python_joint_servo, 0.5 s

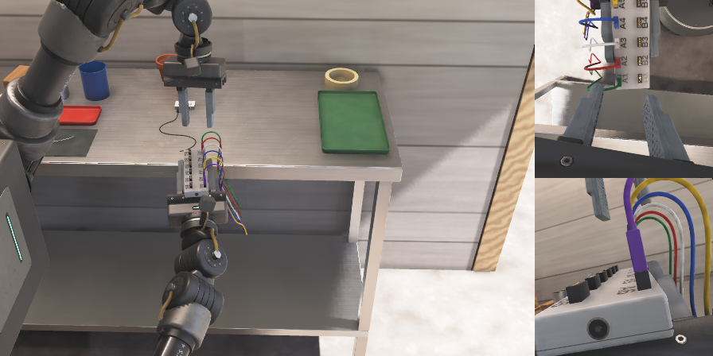R joints 48 -16 -72 78 -7 16 -133, 382 363 166, -12 92 37, 99 13 0, 44. L joints 147 -10 109 117 69 48 72, 388 406 248, 2 -18 -98, -99 13 -4, 38. Torso joints 631. Camera 543 -637 896, -1 80 -60, 100 2 0
right.servo_j([0.845, -0.277, -1.257, 1.361, -0.122, 0.283, -2.316])
right.gripper.move(0.044)
left.servo_j([2.563, -0.182, 1.906, 2.034, 1.210, 0.836, 1.251])
left.gripper.move(0.038)
torso.move(0.631)

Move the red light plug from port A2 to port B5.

right.servo_j([0.845, -0.278, -1.258, 1.363, -0.122, 0.281, -2.317])
right.gripper.move(0.035)
left.servo_j([2.584, -0.284, 1.972, 2.092, 1.138, 0.801, 0.414])
left.gripper.move(0.014)
